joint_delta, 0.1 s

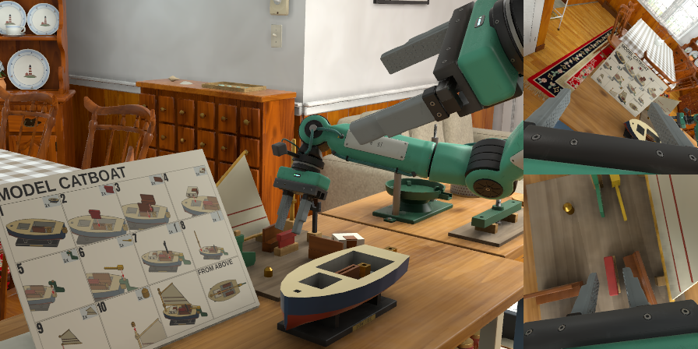R joints 35 41 -10 65 -116 89 -67, 670 -498 66, 22 39 -90, 87 -49 0, 35. L joints 14 62 22 144 72 -75 -127, 467 318 450, 83 -36 -43, -17 -89 42, 110. Torso joints 732. Camera 450 995 527, 18 -96 -23, -98 -19 2

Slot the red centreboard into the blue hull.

R497494496493496488496500 L499499500500500500499500
